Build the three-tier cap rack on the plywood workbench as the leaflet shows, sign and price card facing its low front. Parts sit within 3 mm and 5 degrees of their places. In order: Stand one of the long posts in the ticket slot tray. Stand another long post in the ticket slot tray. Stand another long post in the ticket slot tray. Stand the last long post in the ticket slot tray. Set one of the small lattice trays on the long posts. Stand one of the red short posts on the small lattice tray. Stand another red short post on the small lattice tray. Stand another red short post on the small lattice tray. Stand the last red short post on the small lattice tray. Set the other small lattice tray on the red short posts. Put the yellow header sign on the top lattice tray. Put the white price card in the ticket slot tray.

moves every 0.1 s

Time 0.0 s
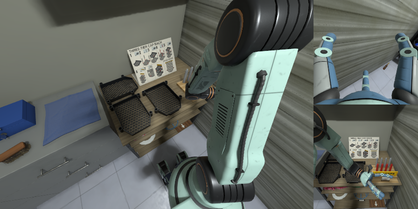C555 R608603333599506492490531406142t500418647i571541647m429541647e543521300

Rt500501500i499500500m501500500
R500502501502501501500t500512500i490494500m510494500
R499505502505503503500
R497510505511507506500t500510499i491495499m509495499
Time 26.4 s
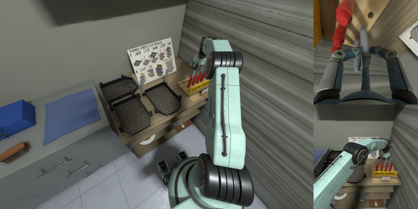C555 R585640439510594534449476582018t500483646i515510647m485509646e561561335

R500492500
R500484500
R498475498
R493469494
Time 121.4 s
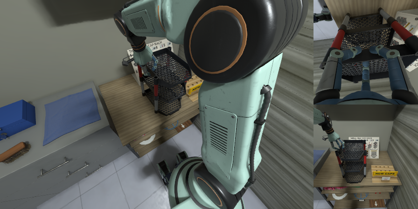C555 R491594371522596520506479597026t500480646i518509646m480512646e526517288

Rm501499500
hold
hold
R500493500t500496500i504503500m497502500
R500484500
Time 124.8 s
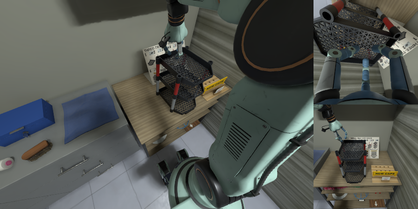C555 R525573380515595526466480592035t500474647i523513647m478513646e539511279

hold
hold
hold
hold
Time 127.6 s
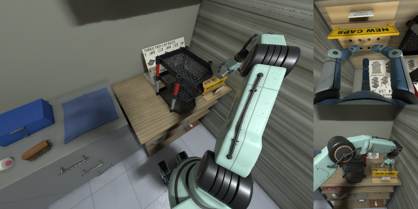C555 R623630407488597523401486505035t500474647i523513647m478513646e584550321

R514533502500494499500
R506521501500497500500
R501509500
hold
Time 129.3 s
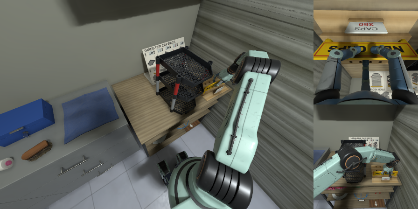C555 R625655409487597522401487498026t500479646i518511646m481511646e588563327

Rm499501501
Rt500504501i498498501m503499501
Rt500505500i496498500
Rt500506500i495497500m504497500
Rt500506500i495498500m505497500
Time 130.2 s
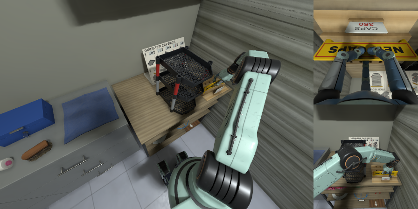C555 R625655409487597522401487498011t500488648i511506647m486508648e588563327

Rt500508499i494497500
Ri494497500
Rt500503499i498499499m504497498
Rt500507496i493496495m511493495
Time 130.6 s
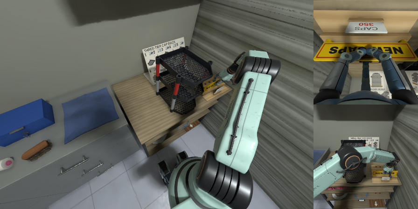C555 R625655409487597522401487498007t500493648i508504648m484509648e588563327

Rt500511493i487493490m517490491
Rt500514491i483491488m520488488
hold
hold
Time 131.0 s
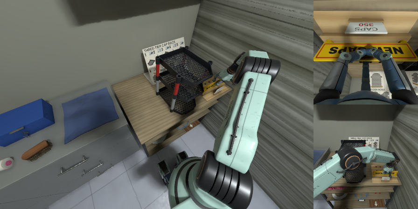C555 R625655409487597522401487498004t500494647i506503646m485509648e588563327

R499496500
R499491500
R500483500
R500478501
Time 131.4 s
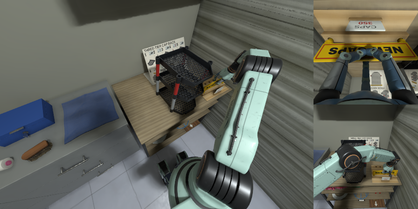C555 R625651409487597522401487498003t500494646i506502646m487509647e588561326

R500482501
R501488500t500509495i489495493m512491493
R501494499t500511494i488494492m514490492
Rt500512493i486493491m515489491
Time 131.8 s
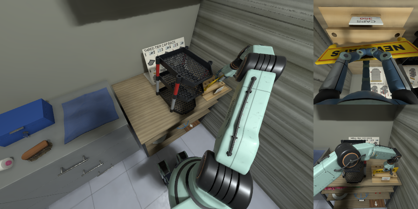C555 R625646409487597522401487498003t500493647i507502646m488509647e587559325

Rt500514493i484493490m517488490
hold
hold
Rt500513492
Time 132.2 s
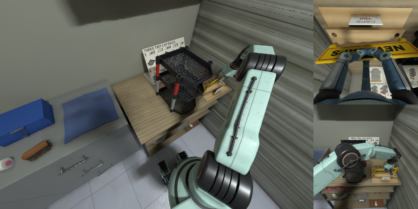C555 R625645409487597522401487498003t500494647i507502646m488509647e587558325

hold
hold
R500494500
R499487501
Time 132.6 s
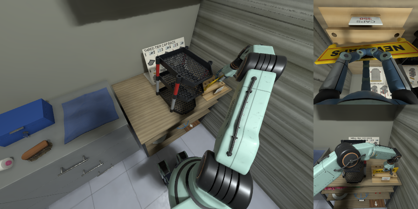C555 R625645409487597522401487498003t500494647i507502646m488509647e587558325

R497476502501500500500
R495466502502501500500
R492457503502501500500
R490452503502500500500
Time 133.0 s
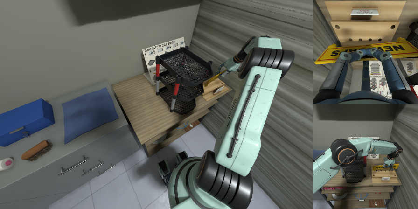C555 R623631410488596524401487499003t500494646i507502646m488509647e585552323

R489451504503500500500
R488450504503500500500
R488451503503500500500
R487450502503501500500
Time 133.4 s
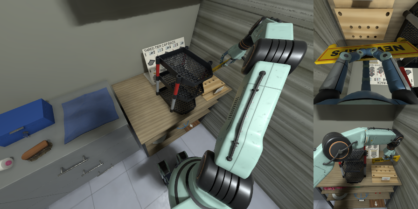C555 R618609412488595529401488499003t500494646i507502646m488509647e581544319

R487452500502501500500
R487450499502500500500
R486451497502500501500
R486453494502501501500
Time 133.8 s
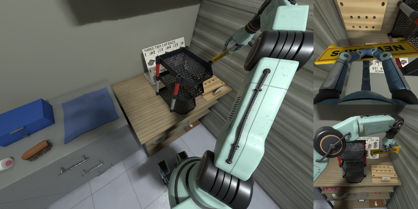C555 R613588411488594532401488499003t500494646i507502646m488509647e577539315

R483454492
R478455490
R471461489
R465467489
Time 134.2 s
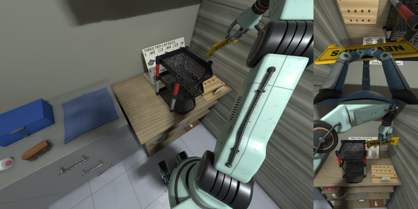C555 R603569407489594533401488500003t500494646i507502646m488509647e572532311

R459476491499501501500
R454484493498501501500
R451492497498501501500
R449497499497501501500
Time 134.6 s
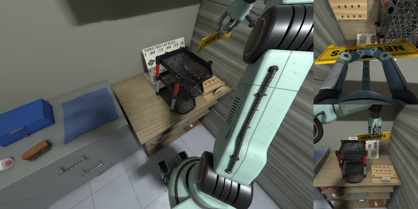C555 R583561405488594532401487502003t500494646i507502646m488509647e562525306

R450501500497500501500
R449502502497500501500
R449504503497501501500
R450505503496501501500
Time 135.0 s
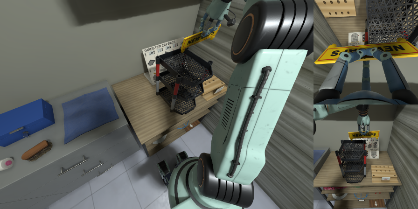C555 R561562405488595528401487504003t500494646i507502646m488509647e553524305

R451506504496500501500
R452507504497500501500
R456508504498500501500
R463507503498500501500
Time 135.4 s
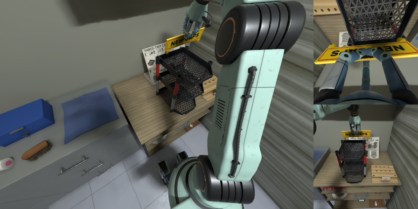C555 R541565407487596523401486505003t500494646i507502646m488509647e547526308

R473505503
R482504502
R488504501
R490503501500500501500
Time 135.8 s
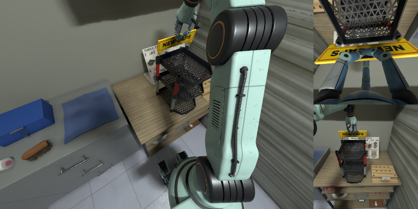C555 R531567408487597522401486505003t500494646i507502646m488509647e543527309

hold
hold
hold
R500500499
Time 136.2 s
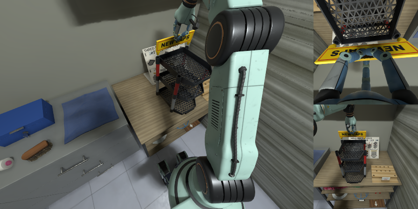C555 R530568408486597522401485505003t500494646i507502646m488509647e543528310

hold
hold
hold
R500505500
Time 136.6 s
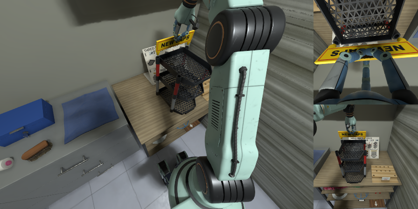C555 R530568408486597522401485505003t500494646i507502646m488509647e543527309

R501511500500499500500
R501510500
R500507500
R499506501
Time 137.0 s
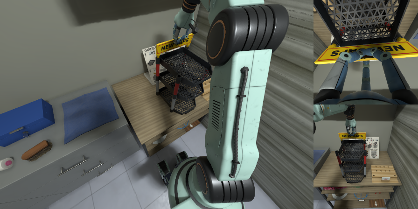C555 R530572408486597522401485504003t500494646i507502646m488509647e543527309

R499506502
R498505503
R497504504
R497505505
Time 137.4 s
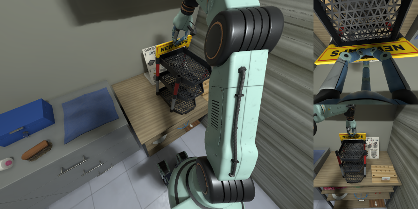C555 R529575410486597522401485504003t500494646i507502646m487509647e542528310

R498506504
R499504502
hold
hold
hold
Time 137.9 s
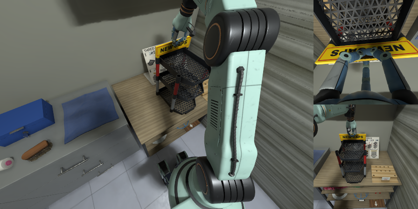C555 R529576410486597522401485504003t500494646i507502646m487509647e542528311

hold
Rt500507496i492496495m509494495
Rt500500501i499500500m501500500
Rt500498500i502501500m498501500
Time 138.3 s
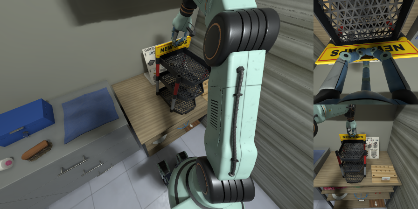C555 R529576410486597522401485504005t500492647i507503646m486510648e542528311

Rt500496500i504502500m497502500
Rt500488499i509505500m492504499
Rt500487500i510507501m490505499
Ri508506500m494502499
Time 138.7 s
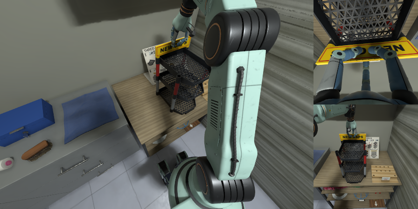C555 R529576410486597522401485504023t500482647i515507646m479513647e542528310

Rt500496500i504504500m500499500
Rm504497500
hold
hold
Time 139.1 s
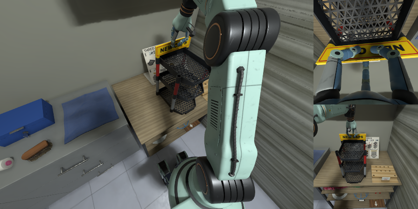C555 R529576410486597522401485504028t500478647i519511646m480512647e542528310

hold
R501493498t500501500m501499500
R502484496
R506475494500501500500
